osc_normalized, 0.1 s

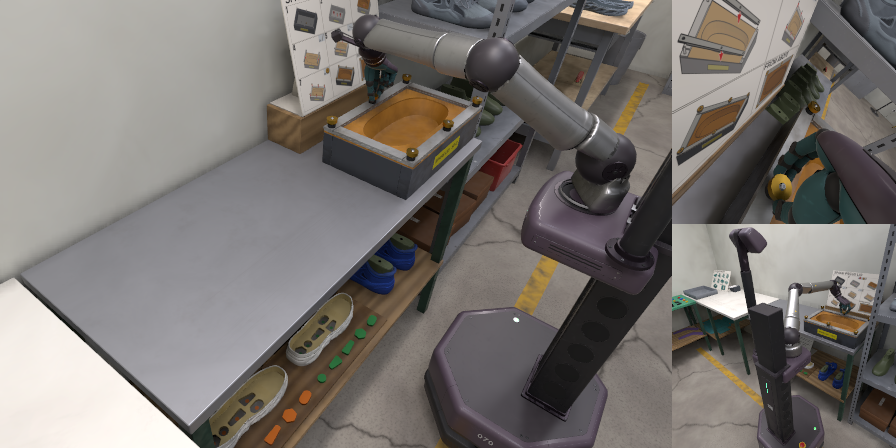R 682 -33 954, 1 0 -100, 10 -100 0, 21, tips 8 29 124, 23 64 125, 7 65 126, -10 43 56, -22 41 51. Base. Camera 57 1066 1509, 42 -64 -64, -81 -59 7

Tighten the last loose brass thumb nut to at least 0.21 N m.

[0.000, 0.000, 0.000, 0.000, 0.000, 0.000, 0.43, -0.002, -0.016, 0.000, -0.004, 0.017, 0.001, 0.000, 0.014, 0.001, 0.000, 0.000, 0.000, 0.000, 0.000, 0.000, 0.000, 0.000, 0.000]
